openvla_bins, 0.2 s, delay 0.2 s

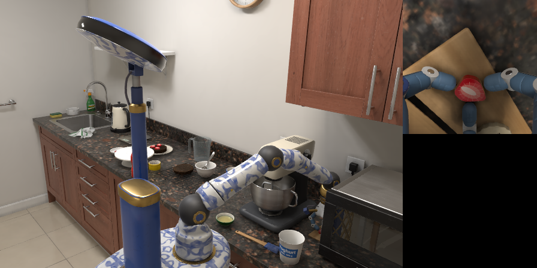R 527 431 1505, -2 95 31, 36 -28 89, 36, tips 0 -26 132, 22 13 132, -23 13 132. Base. Camera 871, 1 -95 -31

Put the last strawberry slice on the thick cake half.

128 128 128 128 128 128 45 128 129 129 127 127 128 129 127 128 128 128 128
